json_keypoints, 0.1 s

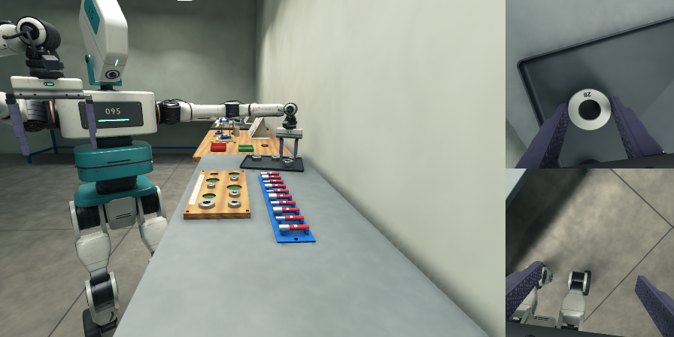R 420 -159 226, 0 0 -100, 0 -100 0, 128. L 291 758 37, 0 0 -100, -77 -64 0, 58. Base. Camera 1215 -134 367, -78 56 -29, 58 81 2
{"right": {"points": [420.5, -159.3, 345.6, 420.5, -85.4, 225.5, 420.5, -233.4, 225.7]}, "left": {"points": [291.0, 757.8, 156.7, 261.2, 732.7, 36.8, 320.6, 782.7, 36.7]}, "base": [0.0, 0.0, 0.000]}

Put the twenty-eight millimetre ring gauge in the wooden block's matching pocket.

{"right": {"points": [420.4, -160.1, 345.5, 420.4, -86.1, 225.5, 420.5, -234.1, 225.5]}, "left": {"points": [298.4, 734.0, 184.7, 272.6, 712.1, 64.7, 324.6, 755.8, 64.8]}}
